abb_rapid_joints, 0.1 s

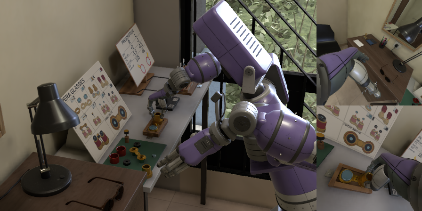R joints 97 87 -85 115 47 -58 69, 470 -422 50, 0 0 -100, 90 -43 0, 23, tips 14 28 124, 24 65 125, 6 66 124, -10 43 56. L joints 102 138 -38 134 121 -61 81, 296 363 382, 48 -57 -67, -62 -76 20, 96, tips 15 12 123, 21 -106 124, 4 -106 125, -13 -107 122. Torso joints 418. Base. Camera 162 1536 1169, 14 -87 -48, -99 -14 -2
T_ROB_R: MoveAbsJ [96.7,86.8,-85.3,115.2,46.7,-58.1,69.1], vmax, fine, tool0;
T_ROB_R: g_MoveTo 23.1;
T_ROB_R: Set_thumb [14.5,27.6,123.7];
T_ROB_R: Set_index [23.5,65.3,125.0];
T_ROB_R: Set_middle [5.8,66.0,124.5];
T_ROB_R: Set_ring [-10.4,43.0,56.2];
T_ROB_L: MoveAbsJ [101.9,137.6,-38.3,133.9,121.4,-60.9,80.6], vmax, fine, tool0;
T_ROB_L: g_MoveTo 96.0;
T_ROB_L: Set_thumb [15.0,12.0,123.1];
T_ROB_L: Set_index [21.1,-105.6,124.2];
T_ROB_L: Set_middle [4.0,-106.2,125.3];
T_ROB_L: Set_ring [-12.6,-106.9,121.5];
Set_torso [418.3];
Set_base [0.0,0.0,0.0];

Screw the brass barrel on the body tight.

T_ROB_R: MoveAbsJ [96.3,85.8,-85.2,115.5,44.9,-61.1,74.0], vmax, fine, tool0;
T_ROB_R: g_MoveTo 8.1;
T_ROB_R: Set_thumb [18.9,50.7,115.9];
T_ROB_R: Set_index [21.8,54.0,121.7];
T_ROB_R: Set_middle [5.7,55.9,120.5];
T_ROB_R: Set_ring [-10.3,42.1,56.7];
T_ROB_L: MoveAbsJ [101.8,137.6,-38.2,133.9,121.4,-60.9,80.7], vmax, fine, tool0;
